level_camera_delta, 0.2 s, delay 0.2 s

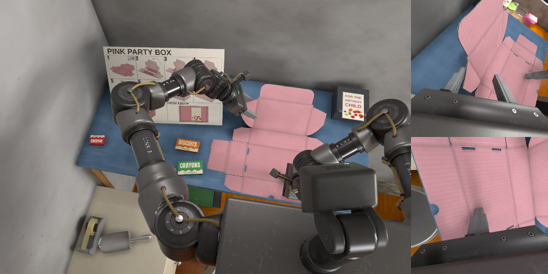R 239 1178 443, -17 86 48, 17 -45 88, 0. L 133 1075 668, 65 76 4, 16 -9 -98, 63. Base. Camera 1194, -3 89 46, 100 3 0

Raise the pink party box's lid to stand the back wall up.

R500510500498500500501 L514482472494538491457 B500500500
